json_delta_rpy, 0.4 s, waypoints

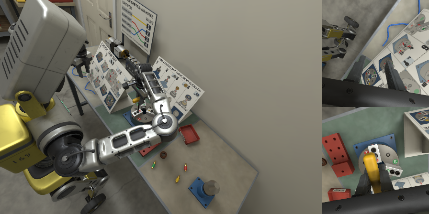R 437 -78 215, 0 0 -100, 9 100 0, 17. L 309 270 212, 0 0 -100, 94 35 0, 43. Base. Camera 54 -445 820, 57 33 -75, 69 -69 21

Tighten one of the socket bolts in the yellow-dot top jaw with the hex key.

{"right": {"position": {"x": 0.9, "y": -2.7, "z": 26.1}, "rotation": {"roll": -0.1, "pitch": -0.5, "yaw": 12.5}, "grip": 0.00}, "left": {"position": {"x": 0.0, "y": 0.1, "z": 0.0}}, "base": {"forward": 0.1, "left": 0.0, "turn_left": 0.0}}
